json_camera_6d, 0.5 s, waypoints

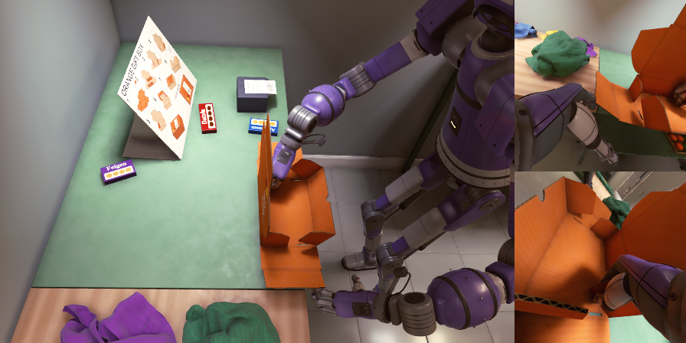R 48 38 1214, -31 55 78, -35 69 -63, 0, tips 15 40 123, 19 52 125, 4 49 122, -12 47 120. L 199 288 991, -17 -10 98, 96 -24 14, 94, tips 15 8 124, 20 -102 125, 4 -101 126, -13 -101 122. Base. Camera 1773, 6 -64 -77
{"right": {"position": [0.048, 0.038, 1.214], "rotation": [0.883, 0.469, 0.018, -0.355, 0.691, -0.630], "gripper": 0.000, "thumb": [0.015, 0.040, 0.123], "index": [0.019, 0.052, 0.125], "middle": [0.004, 0.049, 0.122], "ring": [-0.012, 0.047, 0.120]}, "left": {"position": [0.199, 0.288, 0.991], "rotation": [-0.217, -0.966, -0.138, 0.961, -0.236, 0.142], "gripper": 0.094, "thumb": [0.015, 0.008, 0.124], "index": [0.020, -0.102, 0.125], "middle": [0.004, -0.101, 0.126], "ring": [-0.013, -0.101, 0.122]}, "base": [0.000, 0.000, 0.000]}

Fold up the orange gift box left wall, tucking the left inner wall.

{"right": {"position": [0.051, 0.049, 1.233], "rotation": [0.894, 0.448, -0.008, -0.357, 0.702, -0.616], "gripper": 0.000, "thumb": [0.020, 0.074, 0.104], "index": [0.020, 0.031, 0.115], "middle": [0.005, 0.040, 0.119], "ring": [-0.012, 0.047, 0.120]}, "left": {"position": [0.200, 0.227, 0.989], "rotation": [-0.018, -1.000, -0.006, 0.936, -0.019, 0.352], "gripper": 0.096, "thumb": [0.015, 0.013, 0.123], "index": [0.022, -0.108, 0.123], "middle": [0.004, -0.106, 0.125], "ring": [-0.012, -0.106, 0.122]}, "base": [0.000, 0.000, 0.000]}
